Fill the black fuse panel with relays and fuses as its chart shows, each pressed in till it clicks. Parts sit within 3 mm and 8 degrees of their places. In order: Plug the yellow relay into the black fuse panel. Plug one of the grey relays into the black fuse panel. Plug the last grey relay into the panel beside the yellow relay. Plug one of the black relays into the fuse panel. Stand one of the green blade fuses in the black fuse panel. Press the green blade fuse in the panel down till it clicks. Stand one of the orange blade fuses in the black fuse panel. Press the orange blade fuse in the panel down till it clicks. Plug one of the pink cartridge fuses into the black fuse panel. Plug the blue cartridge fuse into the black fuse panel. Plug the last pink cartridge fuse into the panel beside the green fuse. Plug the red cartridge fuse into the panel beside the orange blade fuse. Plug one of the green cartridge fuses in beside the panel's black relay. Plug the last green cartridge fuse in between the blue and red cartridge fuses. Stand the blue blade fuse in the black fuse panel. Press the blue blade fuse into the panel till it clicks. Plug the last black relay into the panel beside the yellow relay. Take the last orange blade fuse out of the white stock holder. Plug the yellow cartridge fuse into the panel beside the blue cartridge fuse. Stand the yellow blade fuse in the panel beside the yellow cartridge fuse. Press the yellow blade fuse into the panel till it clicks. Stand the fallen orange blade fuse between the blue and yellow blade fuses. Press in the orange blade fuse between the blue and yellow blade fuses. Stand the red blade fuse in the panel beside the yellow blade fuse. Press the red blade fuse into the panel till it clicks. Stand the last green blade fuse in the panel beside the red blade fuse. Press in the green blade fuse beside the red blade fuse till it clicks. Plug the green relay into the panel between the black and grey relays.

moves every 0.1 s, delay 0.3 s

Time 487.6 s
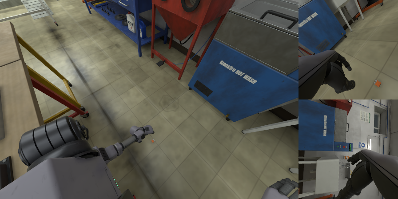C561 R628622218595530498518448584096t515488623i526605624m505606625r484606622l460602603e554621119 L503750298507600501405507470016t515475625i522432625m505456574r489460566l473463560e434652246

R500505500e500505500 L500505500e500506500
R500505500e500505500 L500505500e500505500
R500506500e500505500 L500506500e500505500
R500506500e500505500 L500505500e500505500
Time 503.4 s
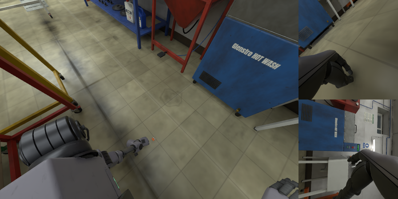C561 R627621215595530497519449584096t515488623i526605624m505606625r484606622l460602603e552620117 L490770273499600500404499470000t515462625i521445625m505456574r489460566l473462559e438651241

L499497499t500501500i500498500
L500493500t500505500i501494500
L503488502t500508500i501492500
L506485505500501500500t500510500i501490500
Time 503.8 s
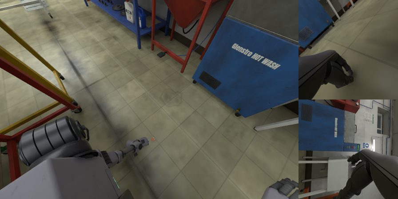C561 R627621215595530497519448584096t515488623i526605624m505606625r484606622l460602603e552620117 L490770273499600500404499470000t515462624i521445625m505456574r489460566l473462559e437651241

L511485510t500511500i501490500
L516488515500502500500t500510500i501490500
L522493520500503500500t500507500
L525498524500503500500
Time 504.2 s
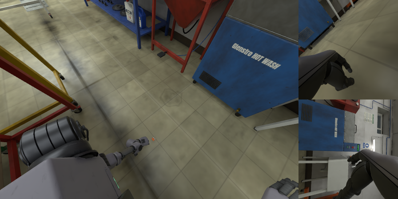C561 R627621215595530497519449584096t515488623i526605624m505606625r484606622l460602603e552620117 L491765274499600500404499471008t515470625i522437625m505456574r489460566l473462559e435650238

L526500525500503499500
L525500523500503499500
L522499520500503500500
L517499515500503500500
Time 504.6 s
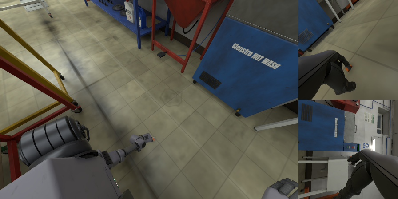C561 R627621215595530497519449584096t515488623i526605624m505606625r484606622l460602603e552620117 L498762280499600500403499474022t515479624i523427625m505456574r489460566l473462559e440651242

L511500510
L506501506
hold
hold
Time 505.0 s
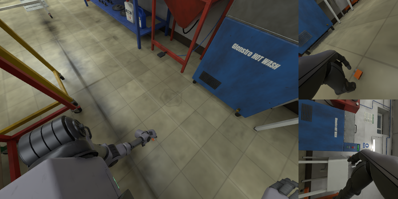C561 R627621215595530497519448584096t515488623i526605624m505606625r484606622l460602603e552620117 L508762289499600500402499478023t515480625i523427625m505456574r489460566l473462559e447652250

hold
L500504500
L500508501
L500511502
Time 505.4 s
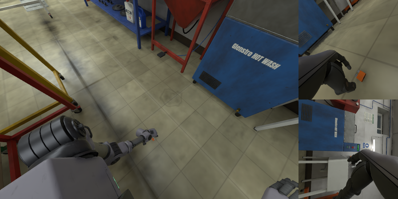C561 R627621215595530497519448584096t515488623i526605624m505606625r484606622l460602603e552620117 L510762291500600500402500479023t515480625i523427625m505456574r489460566l473462559e449652252

L500513502
L500511501
L500508500
L499505499
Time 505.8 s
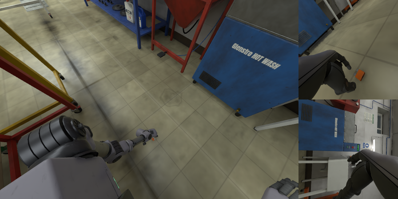C561 R627621215595530497519449584096t515488623i526605624m505606625r484606622l460602603e552620117 L510765291500600500402500479023t515480625i523427625m505456574r489460566l473462559e451652255

L500503499
L498502498500501500500
L497501498500502500500
L495500497500503500500
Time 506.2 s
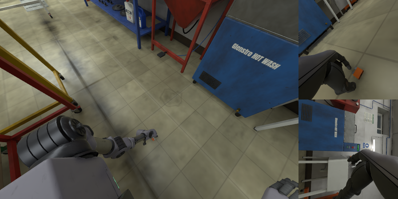C561 R627621215595530497519448584096t515488623i526605624m505606625r484606622l460602603e552620117 L510769292500600500402500479023t515480625i523427625m505456574r489460566l473462559e455652260

L494500496500503500500
L492500495500504500500
L491500494500505500500
L490500493500505500500
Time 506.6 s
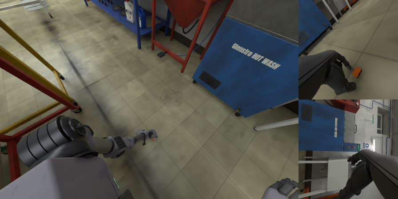C561 R627621215595530497519448584096t515488623i526605624m505606625r484606622l460602603e552620117 L509769291500600500402500482023t515480625i523427625m505456574r489460566l473462559e454652260

L490500492500505500500
L490500492500506499500
L488500491500507500500
L489500492500506500500
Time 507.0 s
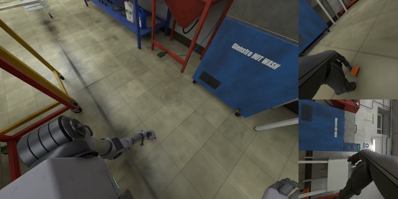C561 R627621215595530497519448584096t515488623i526605624m505606625r484606622l460602603e552620117 L505770288500600500401500488023t515480625i523427625m505456574r489460566l473462559e451652258

L489500492500506500500
L490500493500505500500
L491500493499505500500
L492500494499504500500
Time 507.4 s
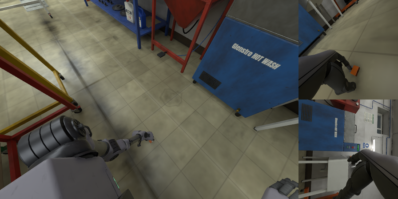C561 R627621215595530497519448584096t515488623i526605624m505606625r484606622l460602603e552620117 L501769285500600501400500497023t515480625i523427625m505456574r489460566l473462559e446653256

L494500496500503500500
L497500498
hold
hold
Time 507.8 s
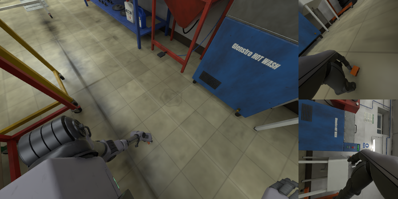C561 R627621215595530497519449584096t515488623i526605624m505606625r484606622l460602603e552620117 L497769282500600500400500504023t515480625i523427625m505456574r489460566l473462559e443653255

hold
L498500499500501500500
L496500498499503500500
L492501497499504500500
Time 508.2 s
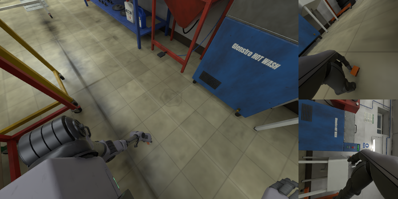C561 R627621215595530497519449584096t515488623i526605624m505606625r484606622l460602603e552620117 L496769282500600500400500505023t515480625i523427625m505456574r489460566l473462559e442653255

L490500496500505500500
L488500495500506500500
L487500494500507500500
L487500494500507500500
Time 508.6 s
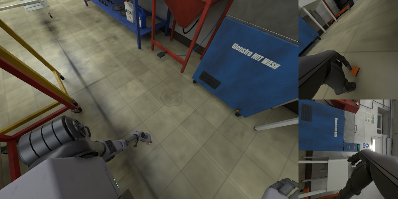C561 R627621215595530497519448584096t515488623i526605624m505606625r484606622l460602603e552620117 L495769281500600500400500508023t515480625i523427625m505456574r489460566l473462559e441653255

L487500493500507500500
L488500492500507500500
L488500491500508500500
L488500491500508500500
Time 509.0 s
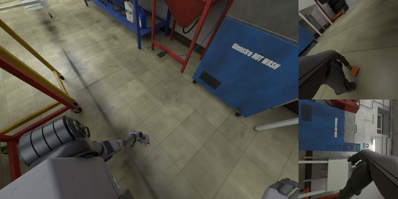C561 R627621215595530497519448584096t515488623i526605624m505606625r484606622l460602603e552620117 L490769278500600500402500518024t515480625i523427625m505456574r489460566l473462559e437652254

L489500492499507500500
L490500493499505500500
L492501495500504500500
L495501496500503500500
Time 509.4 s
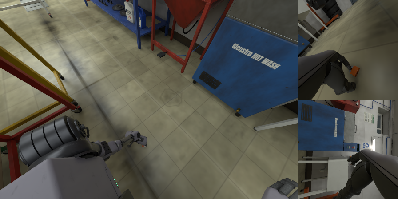C561 R627621215595530497519449584096t515488623i526605624m505606625r484606622l460602603e552620117 L484769275500600500404500529024t515480625i523427625m505456574r489460566l473462559e434652253

L497500497500502500500
hold
L499500500500501500500
hold
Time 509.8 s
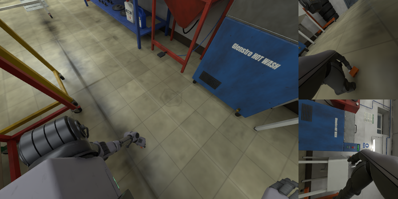C561 R627621215595530497519449584096t515488623i526605624m505606625r484606622l460602603e552620117 L481770273500600500406500535024t515480625i523427625m505456574r489460566l473462559e433652253

hold
hold
hold
L500500501
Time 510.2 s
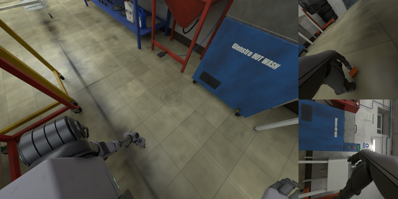C561 R627621215595530497519449584096t515488623i526605624m505606625r484606622l460602603e552620117 L481770272500600500407500536024t515480625i523427625m505456574r489460566l473462559e432652253

L500500503500502501500
L500500504500503501500
L500500505500504500500
L500500505500505500500
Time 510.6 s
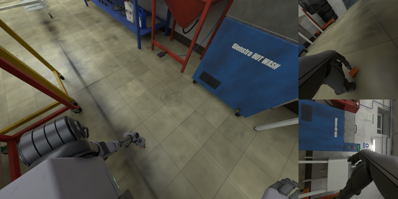C561 R627621215595530497519449584096t515488623i526605624m505606625r484606622l460602603e552620117 L481770272500600500407500536024t515480625i523427625m505456574r489460566l473462559e432652253

L499500506500505500500
L499500506500505500500
L498500505500504500500
L498500504500504500500
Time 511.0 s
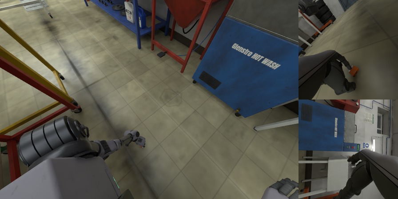C561 R627621215595530497519448584096t515488623i526605624m505606625r484606622l460602603e552620117 L481770274500600500409500541024t515480625i523427625m505456574r489460566l473462559e433652255

L498500503500504500500
L498500503500504500500
L498500503500503500500
L499500502500502500500
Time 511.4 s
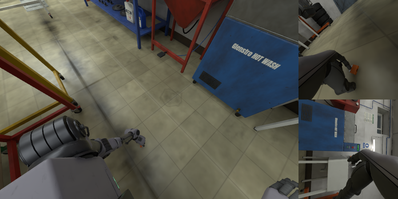C561 R627621215595530497519448584096t515488623i526605624m505606625r484606622l460602603e552620117 L480770276500600500412500547024t515480625i523427625m505456574r489460566l473462559e434652258

hold
hold
hold
hold
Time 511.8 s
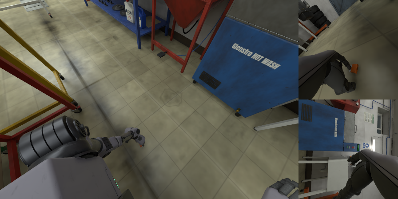C561 R627621215595530497519448584096t515488623i526605624m505606625r484606622l460602603e552620117 L479770278500600500414500551024t515480625i523427625m505456574r489460566l473462559e435652259

L498500500500501500500
L496500500
L493500500500502500500
L491500500500503500500
L490500499500504500500
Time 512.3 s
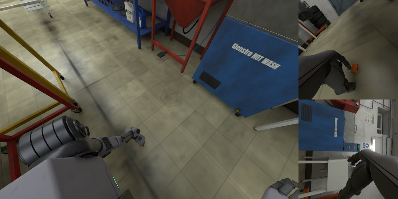C561 R627621215595530497519448584096t515488623i526605624m505606625r484606622l460602603e552620117 L479770278500600500414500551024t515480625i523427625m505456574r489460566l473462559e435652260

L489500499500504500500i500501501
L489500499500504500500
L490501499500503500500
L492501499500503500500
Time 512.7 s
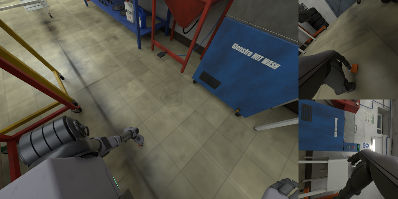C561 R627621215595530497519448584096t515488623i526605624m505606625r484606622l460602603e552620117 L476769277500600500417500555024t515480625i523427625m505456574r489460566l473462559e433652260

L492501499i500502499
hold
hold
L499500499500501500500
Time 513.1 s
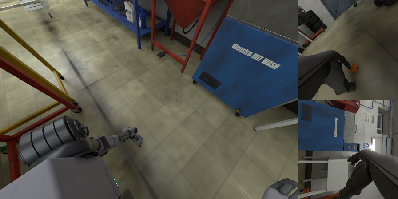C561 R627621215595530497519448584096t515488623i526605624m505606625r484606622l460602603e552620117 L472769277500600500419500559024t515480625i523426626m505456574r489460566l473462559e431652260

hold
hold
hold
L500500500500497500500
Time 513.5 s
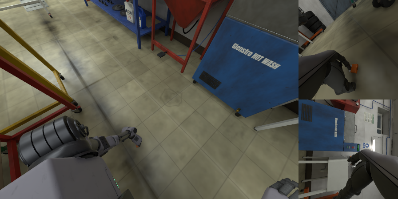C561 R627621215595530497519449584096t515488623i526605624m505606625r484606622l460602603e552620117 L471770277500600500420500560023t515480625i523428625m505456574r489460566l473462559e431652260

L499500500500493500500
L497500500500488500500i500499500
L496500500500485500500
L496500500500485500500
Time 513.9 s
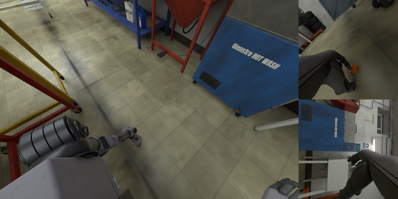C561 R627621215595530497519448584096t515488623i526605624m505606625r484606622l460602603e552620117 L471770277500600500419500559023t515480625i523428625m505456574r489460566l473462559e431652260

L497500499500485500500
L497500499500485500500
L498500499500487500500
L500499500500492500500
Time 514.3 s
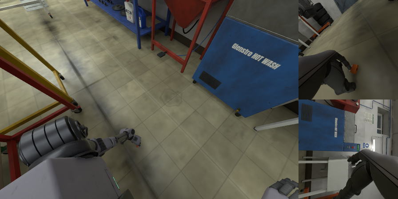C561 R627621215595530497519448584096t515488623i526605624m505606625r484606622l460602603e552620117 L470770277500600500410500543024t515480625i523427625m505456574r489460566l473462559e426651258

L502499502
L504498504
L506498505
L507496504
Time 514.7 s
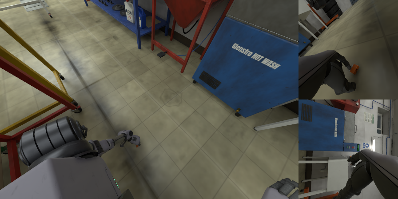C561 R627621215595530497519449584096t515488623i526605624m505606625r484606622l460602603e552620117 L469769276500600499403500526024t515480625i523427625m505456574r489460566l473462559e423650255

L507494504
L505492503
L504490503
L502489501
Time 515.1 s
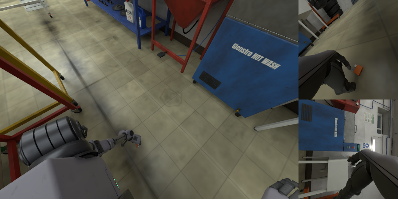C561 R627621215595530497519448584096t515488623i526605624m505606625r484606622l460602603e552620117 L471768278500600499403500526024t515480625i523427625m505456574r489460566l473462559e424651255

L501491500
L500495500
L500498500
hold
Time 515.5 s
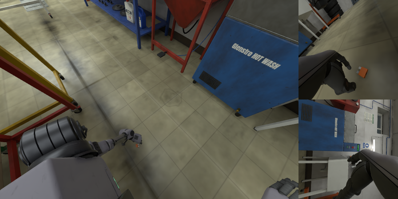C561 R627621215595530497519448584096t515488623i526605624m505606625r484606622l460602603e552620117 L473764279500600499403500526024t515480625i523427625m505456574r489460566l473462559e422650252

L500500500
hold
hold
Lt500501500i500499501
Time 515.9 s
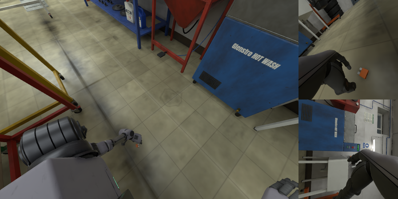C561 R627621215595530497519448584096t515488623i526605624m505606625r484606622l460602603e552620117 L473763279500600499403500526024t515480625i523427625m505456574r489460566l473462559e421650251

Lt500508501i501491502
Lt500519501i502480501
Lt500526499i503474499
Lt500523497i502479497
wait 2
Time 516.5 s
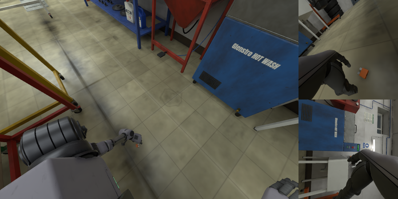C561 R627621215595530497519448584096t515488623i526605624m505606625r484606622l460602603e552620117 L473763279500600499403500526038t515489626i524416627m505456574r489460566l473462559e420650251

hold
Lt500501500
L500500499500502500500t500491502i500501500
L500501498500506500500t500487502i499505500
L499502496500510500500t500485499i499507499
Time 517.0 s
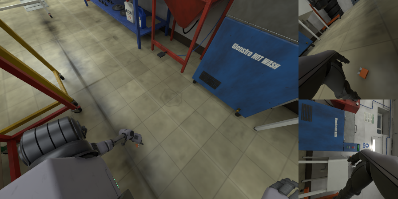C561 R627621215595530497519448584096t515488623i526605624m505606625r484606622l460602603e552620117 L473763279500600499403500526069t515512623i525399626m505456574r489460566l473462559e420650251

L499502495500515500500t500488494i499505498
L499502494500518500500t500490490i500503498
L499502494500519500500t501491487i500504496
L498502493500519500500t500491490i499507493
